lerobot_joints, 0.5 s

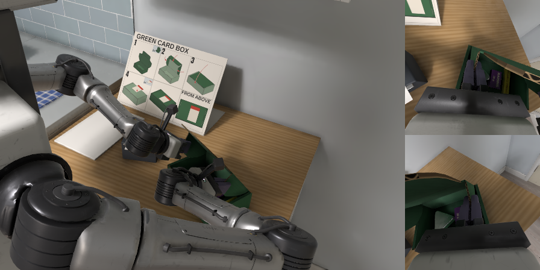R joints 66 37 -104 122 -5 -99 115, 496 -164 138, 88 -24 -42, -30 -95 -10, 2. L joints 68 25 -100 112 6 -81 101, 533 28 139, 84 -9 -54, -4 -99 9, 2. Torso joints 436. Base. Camera -54 -564 838, 59 52 -62, 70 -71 7
{"right_j1.pos": 65.9, "right_j2.pos": 37.3, "right_j3.pos": -104.5, "right_j4.pos": 122.5, "right_j5.pos": -4.6, "right_j6.pos": -99.3, "right_j7.pos": 114.7, "right_grip.pos": 2, "left_j1.pos": 68.0, "left_j2.pos": 24.7, "left_j3.pos": -99.5, "left_j4.pos": 112.0, "left_j5.pos": 6.1, "left_j6.pos": -81.1, "left_j7.pos": 101.2, "left_grip.pos": 2, "t1.pos": 436.3, "forward.pos": 0.0, "left.pos": 0.0, "turn_left.pos": 0.0}

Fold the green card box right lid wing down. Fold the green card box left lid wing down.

{"right_j1.pos": 62.7, "right_j2.pos": 35.5, "right_j3.pos": -109.0, "right_j4.pos": 120.1, "right_j5.pos": -17.4, "right_j6.pos": -103.0, "right_j7.pos": 118.1, "right_grip.pos": 0, "left_j1.pos": 64.4, "left_j2.pos": 24.5, "left_j3.pos": -103.9, "left_j4.pos": 111.7, "left_j5.pos": -9.3, "left_j6.pos": -82.8, "left_j7.pos": 107.4, "left_grip.pos": 24, "t1.pos": 435.7, "forward.pos": 0.0, "left.pos": 0.0, "turn_left.pos": 0.0}
